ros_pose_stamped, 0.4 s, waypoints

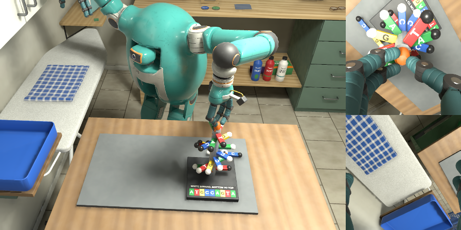R 313 -201 460, 0 0 -100, 0 100 0, 126, tips 0 -75 146, 12 74 147, -12 74 147. L 420 514 287, 0 0 -100, 99 -17 0, 6, tips 0 12 145, 12 -12 147, -12 -11 146. Base. Camera 1139 822 949, -64 -43 -64, -56 83 0
right_pose: {position: {x: 0.3125, y: -0.2012, z: 0.4596}, orientation: {x: 0.000, y: 1.000, z: 0.000, w: 0.002}}
right_gripper: {position: 0.1261}
right_thumb: {thumb_x: 0.0000, thumb_y: -0.0749, thumb_z: 0.1456}
right_index: {index_x: 0.0115, index_y: 0.0736, index_z: 0.1467}
right_middle: {middle_x: -0.0115, middle_y: 0.0736, middle_z: 0.1467}
left_pose: {position: {x: 0.4199, y: 0.5143, z: 0.2866}, orientation: {x: 0.765, y: 0.644, z: 0.001, w: 0.001}}
left_gripper: {position: 0.0060}
left_thumb: {thumb_x: 0.0000, thumb_y: 0.0118, thumb_z: 0.1449}
left_index: {index_x: 0.0115, index_y: -0.0120, index_z: 0.1466}
left_middle: {middle_x: -0.0115, middle_y: -0.0106, middle_z: 0.1461}
base: {forward: 0.0000, left: 0.0000, turn_left: 0.000}

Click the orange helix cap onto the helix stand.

right_pose: {position: {x: 0.3129, y: -0.2009, z: 0.4590}, orientation: {x: 0.000, y: 1.000, z: 0.000, w: 0.001}}
left_pose: {position: {x: 0.4180, y: 0.5137, z: 0.3044}, orientation: {x: 0.765, y: 0.645, z: 0.001, w: 0.000}}
left_gripper: {position: 0.0692}
left_thumb: {thumb_x: 0.0000, thumb_y: 0.0441, thumb_z: 0.1450}
left_index: {index_x: 0.0115, index_y: -0.0432, index_z: 0.1474}
left_middle: {middle_x: -0.0115, middle_y: -0.0421, middle_z: 0.1461}
